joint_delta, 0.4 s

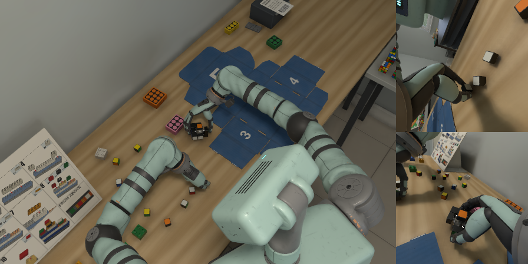R joints 70 33 -42 46 132 -93 -8, 597 -111 34, -46 25 -85, 50 87 -1, 54, tips 6 6 104, 20 72 105, 7 73 105. L joints 65 29 -53 89 128 -98 -69, 432 -23 24, 14 -31 -94, 91 41 0, 7, tips 12 -25 105, 13 -52 106, 5 -36 62. Torso joints 184. Base. Camera -49 247 1185, 47 -26 -84, -49 -87 -1

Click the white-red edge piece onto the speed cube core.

R507518499533499496536520t505490500i500511500m499512500 L512587548649433595721493t502488497i502510497m500500495 B500500500
